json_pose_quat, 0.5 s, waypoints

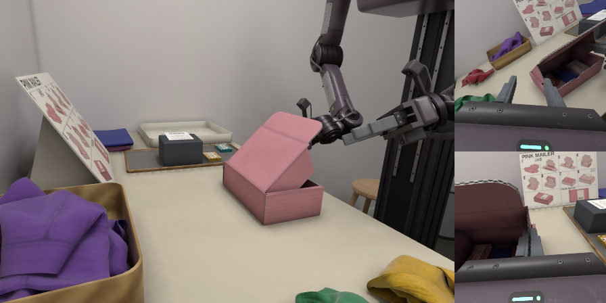R 425 -66 101, 98 -1 -17, -1 -100 -1, 2. L 364 175 179, 88 -33 -35, -46 -79 -40, 49. Base. Camera 793 573 290, -38 -88 -27, -92 39 4
{"right": {"position": [0.425, -0.066, 0.101], "rotation": [0.001, 0.766, -0.007, 0.643], "gripper": 0.002}, "left": {"position": [0.364, 0.175, 0.179], "rotation": [0.022, -0.757, 0.320, -0.569], "gripper": 0.049}, "base": [0.000, 0.000, 0.000]}

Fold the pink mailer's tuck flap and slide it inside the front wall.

{"right": {"rotation": [0.001, 0.765, -0.008, 0.644], "gripper": 0.000}, "left": {"position": [0.380, 0.146, 0.208], "rotation": [0.032, -0.715, 0.484, -0.503]}}
